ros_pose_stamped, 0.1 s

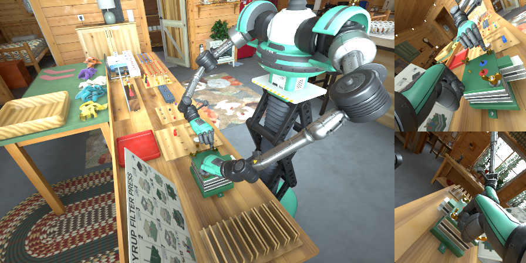R 392 19 116, -5 34 -94, -17 92 34, 0, tips 21 44 80, 17 47 124, 6 43 75, -10 40 66, -22 39 60. L 474 160 113, 11 -34 -93, -28 89 -36, 0, tips 21 -44 80, 17 -48 125, 7 -44 74, -10 -40 66, -22 -38 60. Base. Camera 736 661 719, -33 -74 -58, -90 44 -5
right_pose: {position: {x: 0.3916, y: 0.0192, z: 0.1161}, orientation: {x: 0.089, y: -0.981, z: -0.174, w: 0.012}}
right_gripper: {position: 0.0000}
right_thumb: {thumb_x: 0.0210, thumb_y: 0.0439, thumb_z: 0.0803}
right_index: {index_x: 0.0172, index_y: 0.0472, index_z: 0.1243}
right_middle: {middle_x: 0.0061, middle_y: 0.0433, middle_z: 0.0746}
right_ring: {ring_x: -0.0102, ring_y: 0.0403, ring_z: 0.0659}
right_little: {little_x: -0.0222, little_y: 0.0387, little_z: 0.0595}
left_pose: {position: {x: 0.4737, y: 0.1601, z: 0.1131}, orientation: {x: -0.150, y: 0.972, z: -0.179, w: 0.028}}
left_gripper: {position: 0.0000}
left_thumb: {thumb_x: 0.0211, thumb_y: -0.0439, thumb_z: 0.0803}
left_index: {index_x: 0.0171, index_y: -0.0482, index_z: 0.1246}
left_middle: {middle_x: 0.0067, middle_y: -0.0438, middle_z: 0.0741}
left_ring: {ring_x: -0.0097, ring_y: -0.0399, ring_z: 0.0664}
left_little: {little_x: -0.0221, little_y: -0.0384, little_z: 0.0598}
base: {forward: 0.0000, left: 0.0000, turn_left: 0.000}

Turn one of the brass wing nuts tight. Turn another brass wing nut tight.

right_pose: {position: {x: 0.3823, y: 0.0154, z: 0.1124}, orientation: {x: 0.095, y: -0.980, z: -0.172, w: 0.018}}
right_thumb: {thumb_x: 0.0215, thumb_y: 0.0439, thumb_z: 0.0804}
right_index: {index_x: 0.0202, index_y: 0.0346, index_z: 0.1191}
right_middle: {middle_x: 0.0061, middle_y: 0.0433, middle_z: 0.0745}
right_ring: {ring_x: -0.0102, ring_y: 0.0396, ring_z: 0.0664}
right_little: {little_x: -0.0221, little_y: 0.0386, little_z: 0.0595}
left_pose: {position: {x: 0.4843, y: 0.1665, z: 0.1148}, orientation: {x: -0.078, y: 0.981, z: -0.175, w: 0.021}}
left_thumb: {thumb_x: 0.0216, thumb_y: -0.0439, thumb_z: 0.0801}
left_index: {index_x: 0.0171, index_y: -0.0463, index_z: 0.1246}
left_middle: {middle_x: 0.0067, middle_y: -0.0438, middle_z: 0.0740}
left_ring: {ring_x: -0.0100, ring_y: -0.0400, ring_z: 0.0667}
left_little: {little_x: -0.0223, little_y: -0.0384, little_z: 0.0603}
